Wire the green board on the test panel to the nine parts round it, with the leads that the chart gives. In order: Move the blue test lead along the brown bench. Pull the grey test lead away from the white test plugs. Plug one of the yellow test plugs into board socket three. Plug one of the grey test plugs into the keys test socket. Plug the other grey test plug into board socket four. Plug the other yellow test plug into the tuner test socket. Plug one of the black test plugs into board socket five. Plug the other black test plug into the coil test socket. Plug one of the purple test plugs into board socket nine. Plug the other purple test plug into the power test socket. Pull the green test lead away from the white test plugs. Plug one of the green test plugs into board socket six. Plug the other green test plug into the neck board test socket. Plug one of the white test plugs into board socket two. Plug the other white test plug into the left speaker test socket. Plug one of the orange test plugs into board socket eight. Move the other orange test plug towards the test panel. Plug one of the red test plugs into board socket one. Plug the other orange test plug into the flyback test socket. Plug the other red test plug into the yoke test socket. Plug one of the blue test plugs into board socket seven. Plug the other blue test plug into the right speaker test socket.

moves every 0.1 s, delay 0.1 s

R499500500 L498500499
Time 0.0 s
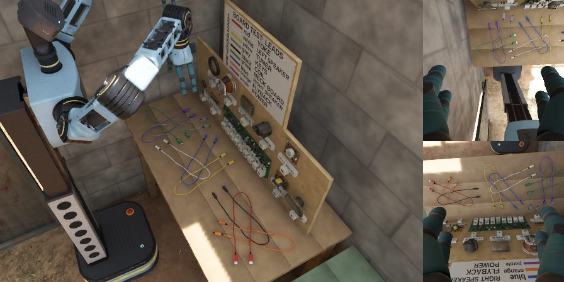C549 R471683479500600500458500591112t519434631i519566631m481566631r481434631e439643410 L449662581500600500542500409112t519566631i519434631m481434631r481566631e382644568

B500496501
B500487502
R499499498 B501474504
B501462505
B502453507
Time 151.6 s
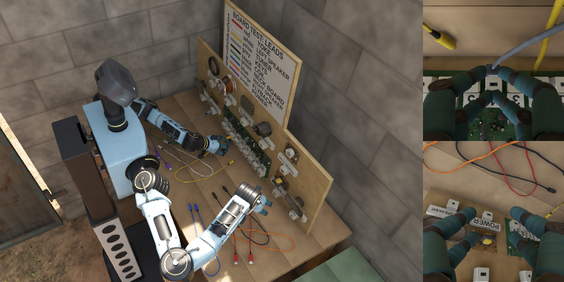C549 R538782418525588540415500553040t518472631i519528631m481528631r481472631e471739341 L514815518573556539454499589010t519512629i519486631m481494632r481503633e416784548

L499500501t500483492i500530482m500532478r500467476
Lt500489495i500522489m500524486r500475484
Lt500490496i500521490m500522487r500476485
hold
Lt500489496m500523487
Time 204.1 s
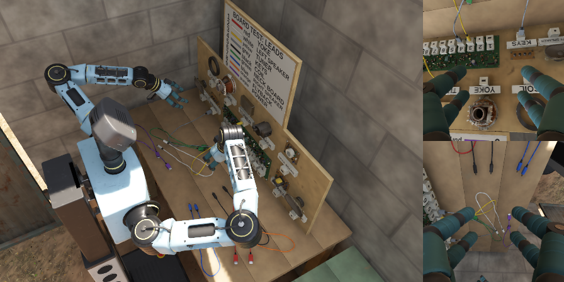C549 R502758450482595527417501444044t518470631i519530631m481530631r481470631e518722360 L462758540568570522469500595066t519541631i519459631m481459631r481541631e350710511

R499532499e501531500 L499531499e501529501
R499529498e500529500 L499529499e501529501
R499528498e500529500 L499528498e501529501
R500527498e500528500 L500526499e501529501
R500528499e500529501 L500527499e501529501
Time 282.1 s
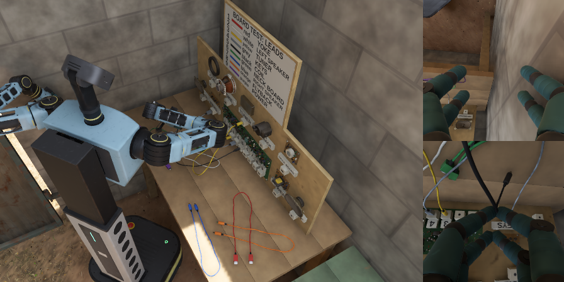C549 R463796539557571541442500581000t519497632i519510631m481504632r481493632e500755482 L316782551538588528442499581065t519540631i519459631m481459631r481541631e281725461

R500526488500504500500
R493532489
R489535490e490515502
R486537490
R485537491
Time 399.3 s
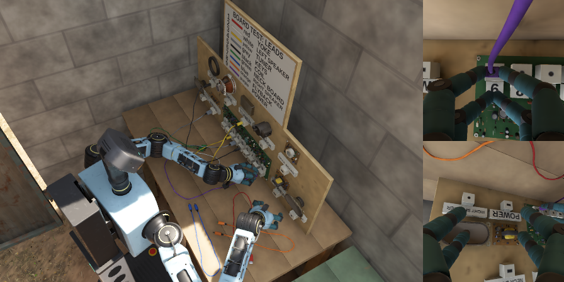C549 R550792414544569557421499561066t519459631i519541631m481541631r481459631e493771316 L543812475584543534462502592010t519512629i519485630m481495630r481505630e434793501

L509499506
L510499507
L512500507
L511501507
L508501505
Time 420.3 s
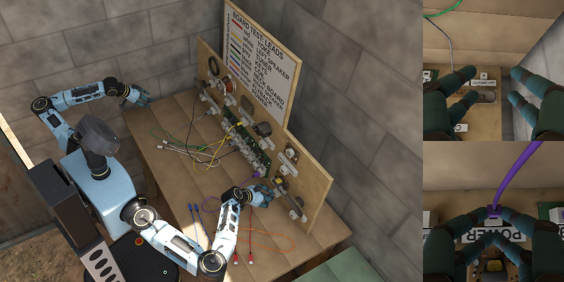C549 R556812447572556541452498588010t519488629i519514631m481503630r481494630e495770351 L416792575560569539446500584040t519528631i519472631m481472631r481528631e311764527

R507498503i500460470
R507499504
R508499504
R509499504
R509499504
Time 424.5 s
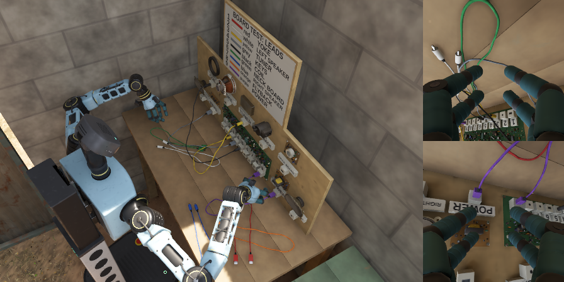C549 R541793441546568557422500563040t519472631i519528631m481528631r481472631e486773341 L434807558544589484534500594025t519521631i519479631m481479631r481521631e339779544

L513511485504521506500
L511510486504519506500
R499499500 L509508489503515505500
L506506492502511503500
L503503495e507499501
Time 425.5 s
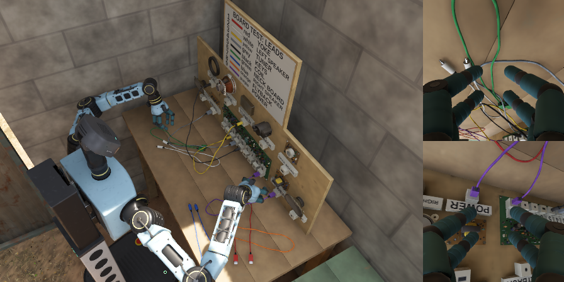C549 R541792441543569558420500560040t519472631i519528631m481528631r481472631e486773341 L440813551528593477563500578025t519521631i519479631m481479631r481521631e352781546

hold
hold
hold
L498500500
hold
hold
L498499500
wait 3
L502505498500498500500t500498499i500503499m500503499r500497499
L506511497500495500500t500495498i500509497m500508497r500491497
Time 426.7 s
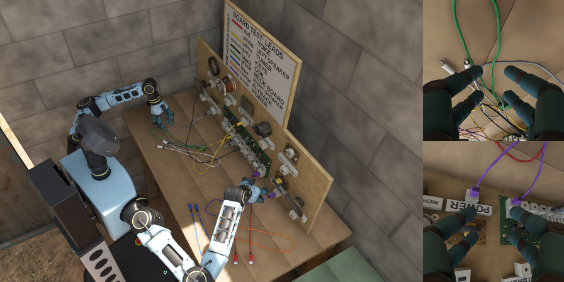C549 R541792441543569558420500560040t519472631i519528631m481528631r481472631e486773341 L439813551528593477563500578025t519521631i519479631m481479631r481521631e352781546

L510520495500491500500t500498500i500504499m500504499r500496499
L513526494501488500500t500495499i500508498m500508498r500492498
L511528494501489500500t500502501i500496501m500497501r500503501
L508526495500492500500
L504520497500495500500m500495502
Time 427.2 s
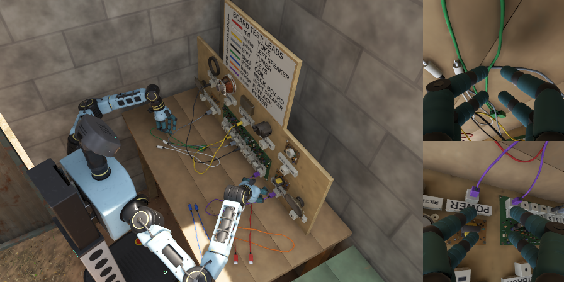C549 R541792441543569558420500560040t519472631i519528631m481528631r481472631e486773341 L443820550530594481554500584014t519516630i519486629m481486629r481514629e353784546

L501514499m500497501r500503501
L499508500
L499504500
hold
hold
Lt500496500i500504500m500505500r500495500
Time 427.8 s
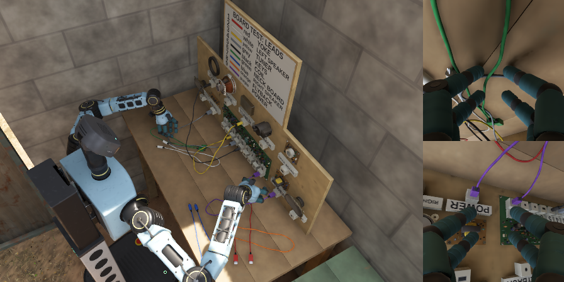C549 R541792441543569558420500560040t519472631i519528631m481528631r481472631e486773341 L444826549531594482550500586022t519519631i519481631m481481631r481519631e353785546

hold
Lt500496500
L499501499t500496500i500504500m500505500r500495500
Lt500496500m500505500r500495500
Lt500496500i500504500m500505500r500495500
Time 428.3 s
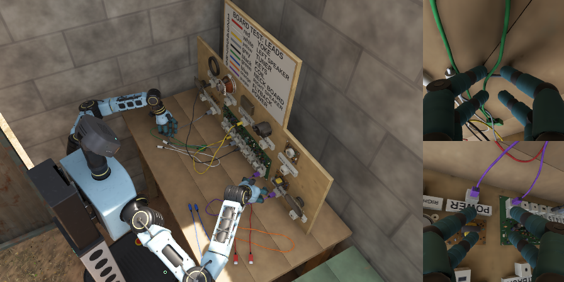C549 R541792441543569558420500560040t519472631i519528631m481528631r481472631e486773341 L444826549531594482550500586013t519515631i519485631m481487631r481513631e353785546

Lt500496500i500504500m500505500r500495500
Lt500495500m500505500r500495500
Li500504500m500505500r500495500
Lt500495500i500504500r500496500
Lt500495500m500505500r500495500
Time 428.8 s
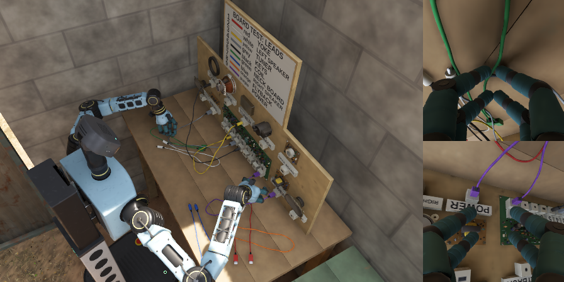C549 R541792441543569558420500560040t519472631i519528631m481528631r481472631e486773341 L444826549531594483550500586004t518510631i519490631m481493631r481507631e353785546

Lt500495500i500504500m500506499r500494499
Lt500495500i500505500m500507499r500493499
Lt500494500
Lt500493499i500506499
Lt500495499i500505499r500494498
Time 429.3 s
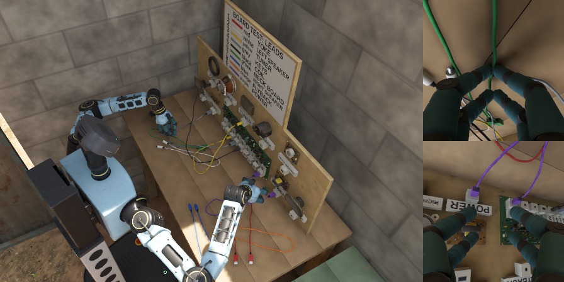C549 R541792441543569558420500560040t519472631i519528631m481528631r481472631e486773341 L444825549531594483550500586000t518506633i519491633m481494633r481506633e353785546

Lt500492496i500510496m500512495r500488495
Lt500488494i500516492m500518491r500482491
Lt500485492i500521489m500523488r500477488
Lm500522488
Lt500486493i500520490
hold
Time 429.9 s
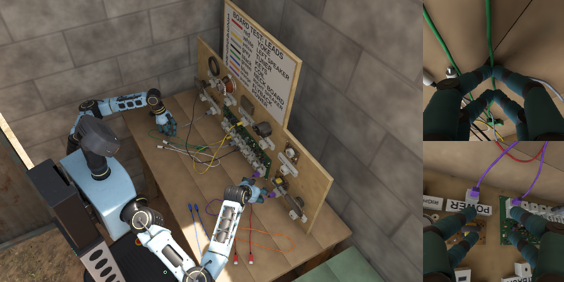C549 R541792441543569558420499560040t519472631i519528631m481528631r481472631e486773341 L444826549530594482550500586000t518505632i519492632m481495633r481505633e353785546

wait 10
L499501500
L499499500
L498494500
L497488499
L496479499500500499500t500488494i500518492m500520490r500481490
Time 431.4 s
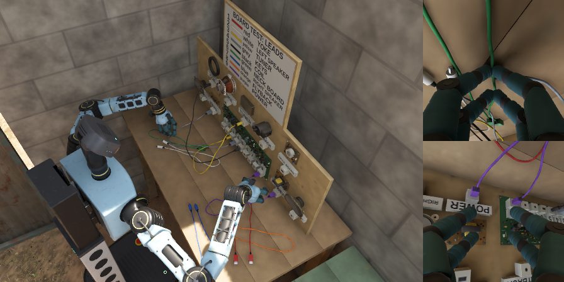C549 R541792441543569558420499560040t519472631i519528631m481528631r481472631e486773341 L444825549530594482550500586000t518505632i519491632m481495633r481505633e353785546

L494470498499501498500t500491496i500513495m500515493r500485493
L493463498499501497500t500492496i500511495m500513494r500487494
L491457498498502496500
L489453498497502496500i500512494m500514493r500486493
L488450498497503495500t500490496i500514494m500516493r500484493
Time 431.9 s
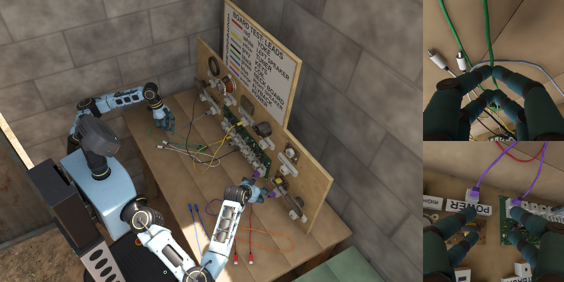C549 R541792441543569558420500560040t519472631i519528631m481528631r481472631e486773341 L442814549533593481551499586000t518505632i519491632m481494633r481505633e351782546

L488449498496503495500t500489495i500516493m500517491r500483491
L488448498496503495500t500488494i500517492m500519490r500481490e496484501
L488448498496502495500t500487494i500519491m500521489r500480489
L488448497496502494500t500486493i500520490m500522488r500478488
L488450497496502495500
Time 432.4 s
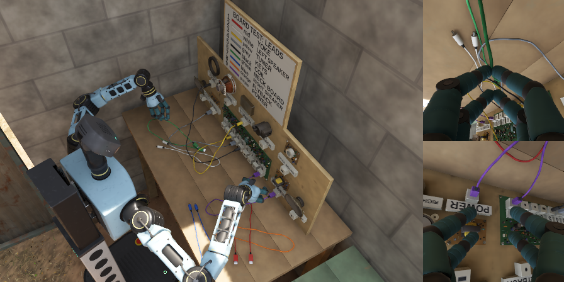C549 R541792441543569558420500560040t519472631i519528631m481528631r481472631e486772341 L438794548538589476554500584000t518505632i519491632m481495633r481505633e349777546

L489454498497502495500
L491462498497502496500
L493472498498502497500
L495482499t500490495i500516493m500517491r500483491
L497490499t500493497i500512495m500513494r500487494
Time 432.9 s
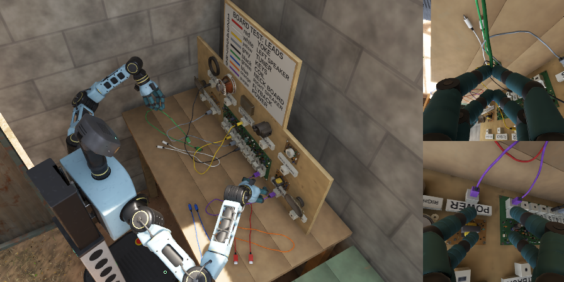C549 R541792441543569558420500560040t519472631i519528631m481528631r481472631e486772341 L435778547543586472556500583000t518505632i519491632m481495633r481505633e349772547

hold
hold
Li500512495
hold
hold
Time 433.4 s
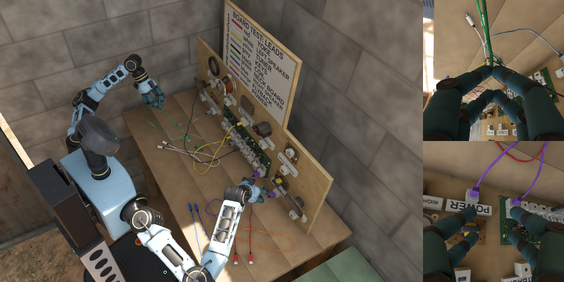C549 R541792441543569558420500560040t519472631i519528631m481528631r481472631e486772341 L434775547543585471556500583000t518505632i519491632m481494633r481505633e349772547

L498496499500500499500
L497492498499500498500
L495483496498500497500
L493475495497500496500
L491467493497500495500
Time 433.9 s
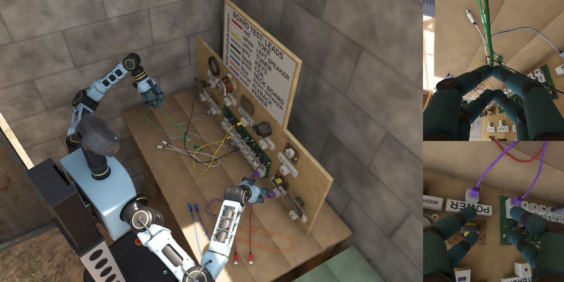C549 R541792441543569558420500560040t519472631i519528631m481528631r481472631e486772341 L434773547545584470556500583000t518505632i519491632m481494633r481505633e349772547

L490462491496500494500
L489459490496500494500
L489457490495500493500e502486500
L489456490495500493500t500492496i500512495m500514493r500486493
L488457490495500493500t500491496i500514494m500516493r500484493
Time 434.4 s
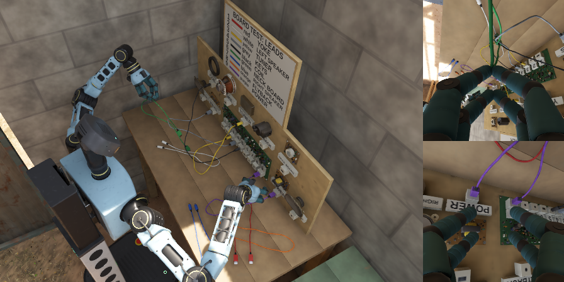C549 R541792441543569558420500560040t519472631i519528631m481528631r481472631e486772341 L430757543552578465556500583000t518505632i519491632m481494633r481505633e349768547

L489460491495501494500t500490495i500516493m500517491r500483491
L490464492496501494500t500489494i500517492m500519490r500481490
L492472493497500495500t500488494i500519491m500521489r500480489
L494480495t500487493i500520490m500522488r500478488
L496488497499500498500
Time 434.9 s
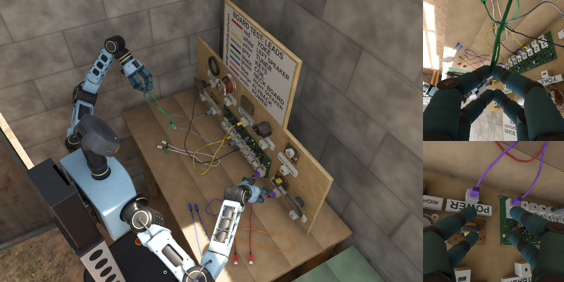C549 R541792441543569558420500560040t519472631i519528631m481528631r481472631e486772341 L427743540557572461556500583000t518504632i519492632m481495633r481505633e351764547

hold
hold
L499499499
hold
hold
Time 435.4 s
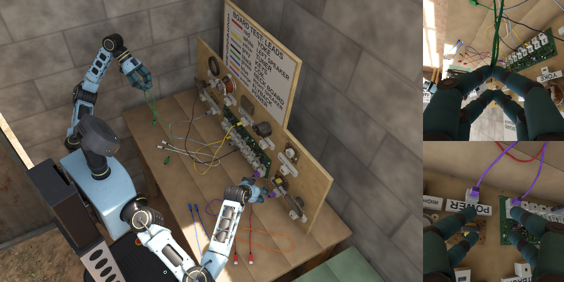C549 R541792441543569558420500560040t519472631i519528631m481528631r481472631e486772341 L426741540558571461556500583000t518504631i519492632m481495633r481505633e351763547

hold
hold
Lt501491496i500515493m500517491r500483491
Lt501493497i500511495m500513494r500487494
hold
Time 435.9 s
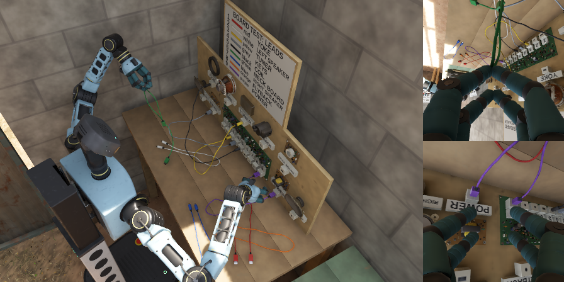C549 R541792441543569558420500560040t519472631i519528631m481528631r481472631e486772341 L426741540558571461556500583000t518504632i519492632m481495633r481505633e351763547

hold
Lt500493497
hold
hold
hold
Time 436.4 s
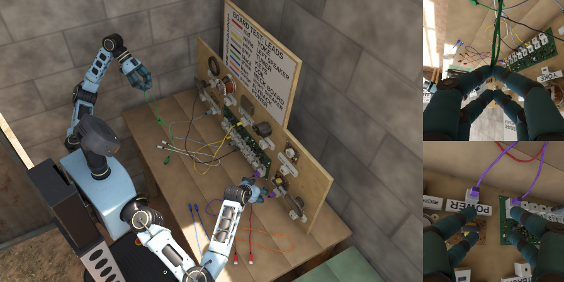C549 R541792441543569558420500560040t519472631i519528631m481528631r481472631e486772341 L426741540558571461556500583000t518505632i519491632m481494633r481505633e351763547

hold
hold
hold
hold
hold
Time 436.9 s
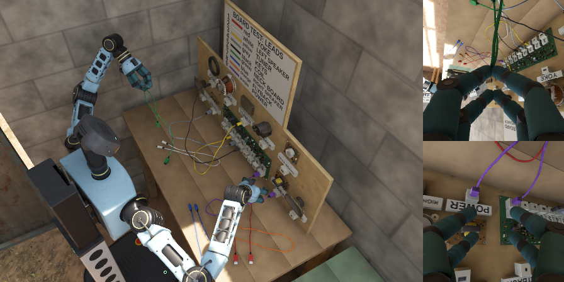C549 R541792441543569558420500560040t519472631i519528631m481528631r481472631e486772341 L426741540558571461556500583000t518505632i519491632m481494633r481505633e351763547

hold
hold
hold
hold
hold
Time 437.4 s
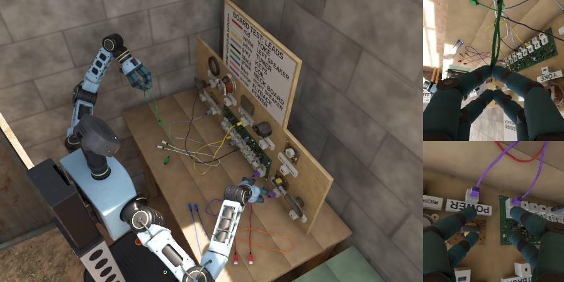C549 R541792441543569558420500560040t519472631i519528631m481528631r481472631e486772341 L426741540558571461556500583000t518505632i519491632m481494633r481505633e351763547

hold
hold
hold
hold
hold
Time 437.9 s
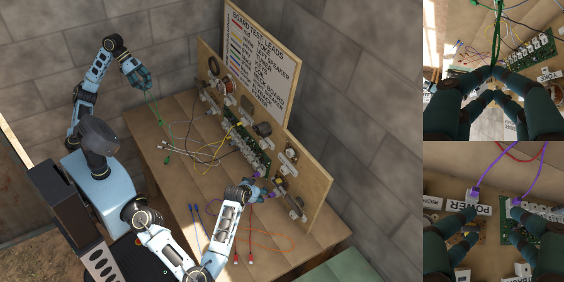C549 R541792441543569558420500560040t519472631i519528631m481528631r481472631e486772341 L426741540558571461556500583000t518505632i519491632m481494633r481505633e351763547

hold
hold
hold
hold
hold
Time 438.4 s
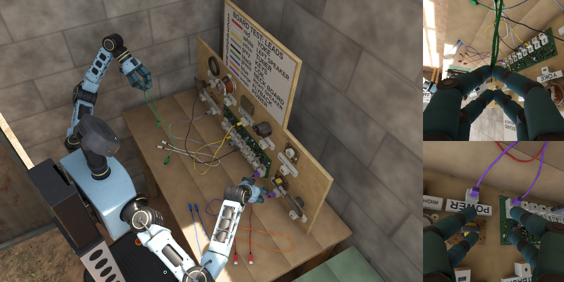C549 R541792441543569558420500560040t519472631i519528631m481528631r481472631e486772341 L426741540558571461556500583000t518505632i519491632m481494633r481505633e351763547

hold
hold
hold
hold
hold
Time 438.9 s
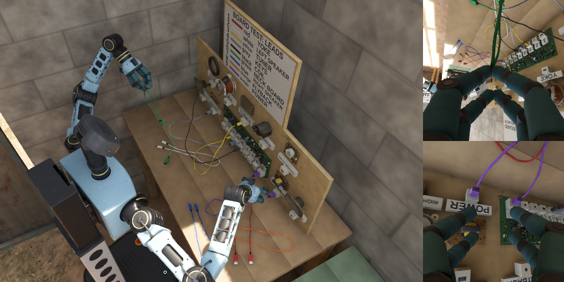C549 R541792441543569558420500560040t519472631i519528631m481528631r481472631e486772341 L426741540558571461556500583000t518505632i519491632m481494633r481505633e351763547

hold
hold
hold
hold
hold
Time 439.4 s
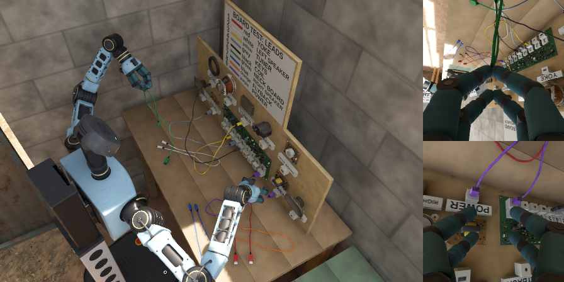C549 R541792441543569558420500560040t519472631i519528631m481528631r481472631e486772341 L426741540558571461556500583000t518505632i519491632m481494633r481505633e351763547

hold
hold
hold
hold
hold
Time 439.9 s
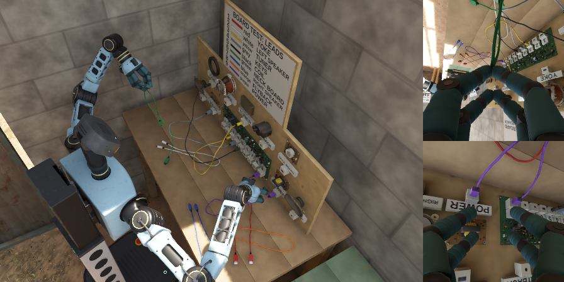C549 R541792441543569558420500560040t519472631i519528631m481528631r481472631e486772341 L426741540558571461556500583000t518505632i519491632m481494633r481505633e351763547

hold
hold
hold
hold
hold
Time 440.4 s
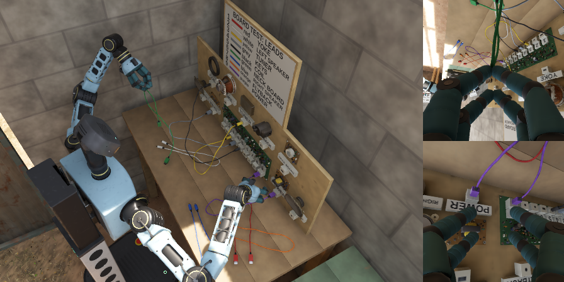C549 R541792441543569558420500560040t519472631i519528631m481528631r481472631e486772341 L426741540558571461556500583000t518505632i519491632m481494633r481505633e351763547

hold
hold
hold
hold
hold
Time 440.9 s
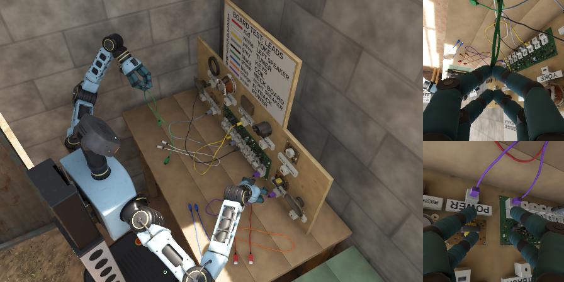C549 R541792441543569558420500560040t519472631i519528631m481528631r481472631e486772341 L426741540558571461556500583000t518505632i519491632m481494633r481505633e351763547

hold
hold
hold
hold
hold
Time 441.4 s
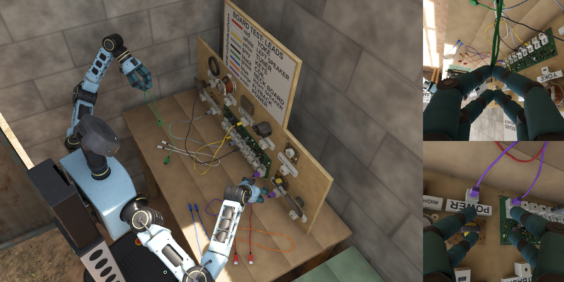C549 R541792441543569558420500560040t519472631i519528631m481528631r481472631e486772341 L426741540558571461556500583000t518505632i519491632m481494633r481505633e351763547

hold
hold
hold
hold
hold
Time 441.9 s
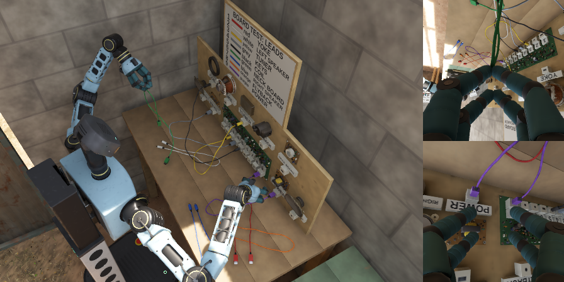C549 R541792441543569558420500560040t519472631i519528631m481528631r481472631e486772341 L426741540558571461556500583000t518505632i519491632m481494633r481505633e351763547

hold
hold
hold
hold
hold
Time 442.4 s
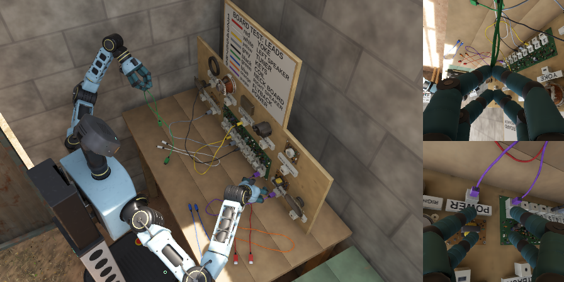C549 R541792441543569558420500560040t519472631i519528631m481528631r481472631e486772341 L426741540558571461556500583000t518505632i519491632m481494633r481505633e351763547

hold
hold
hold
hold
hold
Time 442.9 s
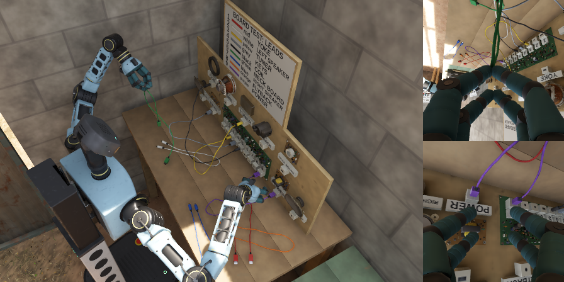C549 R541792441543569558420500560040t519472631i519528631m481528631r481472631e486772341 L426741540558571461556500583000t518505632i519491632m481494633r481505633e351763547

hold
hold
hold
hold
hold
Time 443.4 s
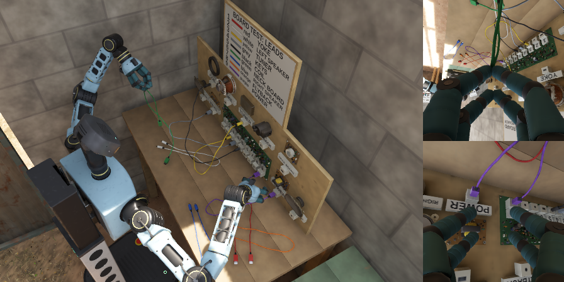C549 R541792441543569558420500560040t519472631i519528631m481528631r481472631e486772341 L426741540558571461556500583000t518505632i519491632m481494633r481505633e351763547

hold
hold
hold
hold
hold
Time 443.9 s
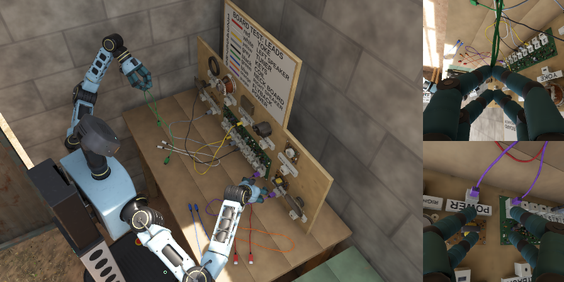C549 R541792441543569558420500560040t519472631i519528631m481528631r481472631e486772341 L426741540558571461556500583000t518505632i519491632m481494633r481505633e351763547

hold
hold
hold
hold
hold
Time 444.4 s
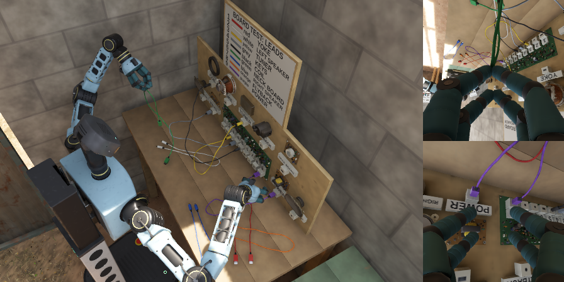C549 R541792441543569558420500560040t519472631i519528631m481528631r481472631e486772341 L426741540558571461556500583000t518505632i519491632m481494633r481505633e351763547

hold
hold
hold
hold
hold
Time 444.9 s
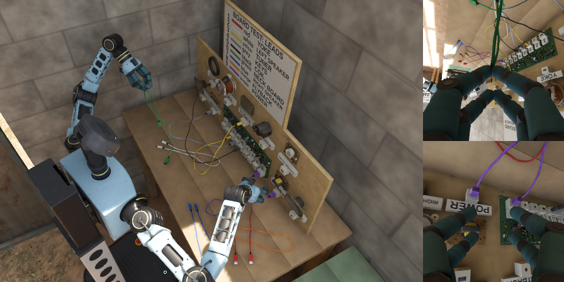C549 R541792441543569558420500560040t519472631i519528631m481528631r481472631e486772341 L426741540558571461556500583000t518505632i519491632m481494633r481505633e351763547

hold
hold
hold
L501498496499500499500
L503496492
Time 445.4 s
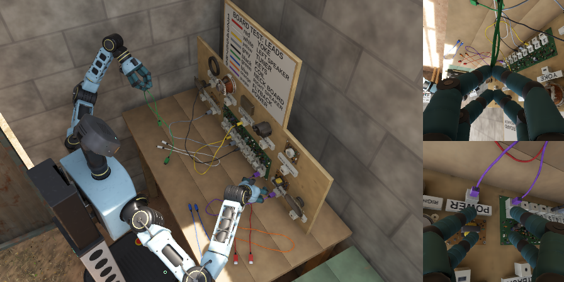C549 R541792441543569558420500560040t519472631i519528631m481528631r481472631e486772341 L426741540558571461556500583000t518505632i519491632m481494633r481505633e351763547

L506492485498500497500
L510489478498501496500
L513485470497501495500
L517482464496501494500e509494500
L518480461495501493500e510493500
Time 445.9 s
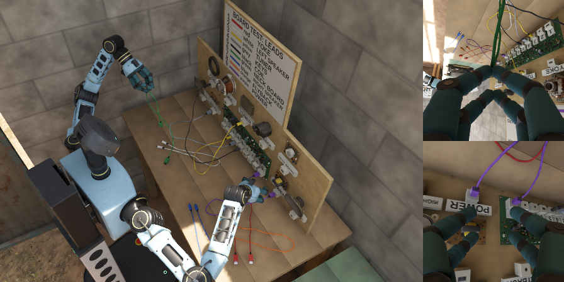C549 R541792441543569558420500560040t519472631i519528631m481528631r481472631e486772341 L430737533561568458557500582000t518505632i519491632m481494633r481505633e353763547

L519480460495501493500t500492496i500513494m500515493r500485493e513494500
L517481462495501493500t500491496i500515494m500517492r500483492
L515483467496501494500t500490495i500516493m500518491r500482491
L511487474497500495500t500489495i500518492m500520490r500480490
L507491482t500487494i500519491m500521489r500479489
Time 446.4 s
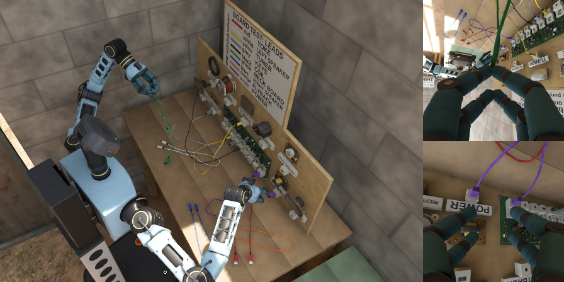C549 R541792441543569558420500560040t519472631i519528631m481528631r481472631e486773341 L437730518565560454558500582000t518504632i519492632m481495633r481505633e358760547

L503494489498500498500t500491496i500514494m500517492r500484492
Lt500493497i500511495m500513494r500487494
L500498498
hold
hold
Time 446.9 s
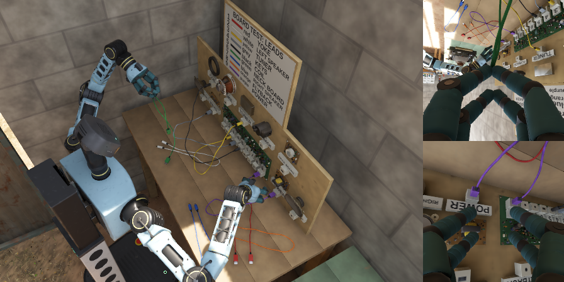C549 R541792441543569558420500560040t519472631i519528631m481528631r481472631e486773341 L439728515567558453558500582000t518505632i519492632m481494633r481505633e360759547

hold
hold
hold
hold
hold
